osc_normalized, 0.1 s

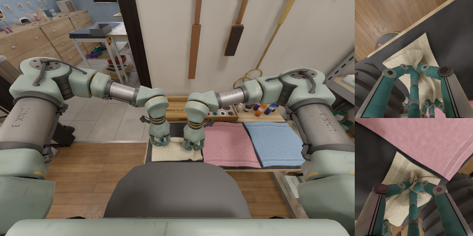R 366 -70 32, -14 0 -99, -99 0 14, 8, tips 0 -17 144, 8 3 143, -10 4 143. L 385 75 36, -14 0 -99, 99 0 -14, 1, tips 0 15 145, 5 -4 144, -5 -1 143. Base. Head 0 49. Camera 104 0 542, 66 0 -75, 0 -100 0

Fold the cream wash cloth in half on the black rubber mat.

[0.002, -0.004, -0.001, 0.000, 0.000, 0.000, 1.00, 0.000, -0.091, 0.041, 0.106, 0.062, 0.072, -0.106, 0.063, 0.072, 0.000, 0.000, 0.000, 0.000, 0.000, 0.000, 0.98, 0.000, 0.094, 0.044, 0.113, -0.066, 0.078, -0.112, -0.063, 0.075, 0.000, 0.000, 0.000, 0.000, 0.000]
